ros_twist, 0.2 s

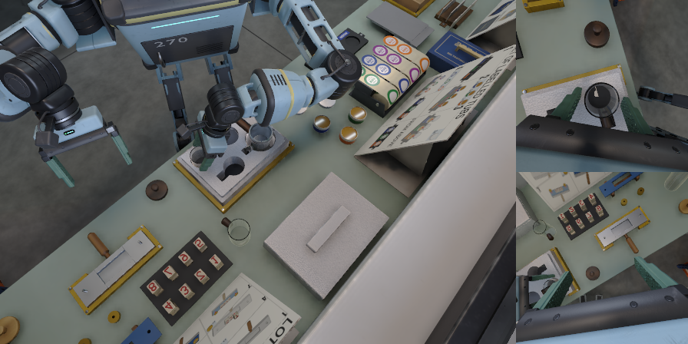R 511 -251 236, 41 7 -91, 18 -98 0, 110. L 440 -48 73, 0 -42 -91, -100 -3 1, 70. Base. Camera 878 -17 818, -42 13 -90, 27 96 1

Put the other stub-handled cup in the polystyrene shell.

right_twist: {linear: {x: 0.015, y: 0.025, z: -0.010}, angular: {x: 0.00, y: 0.00, z: -0.04}}
right_gripper: {position: 0.110}
left_twist: {linear: {x: 0.000, y: -0.001, z: 0.043}, angular: {x: 0.00, y: 0.00, z: 0.00}}
left_gripper: {position: 0.070}
cmd_vel: {linear: {x: 0.000, y: 0.000}, angular: {z: 0.00}}
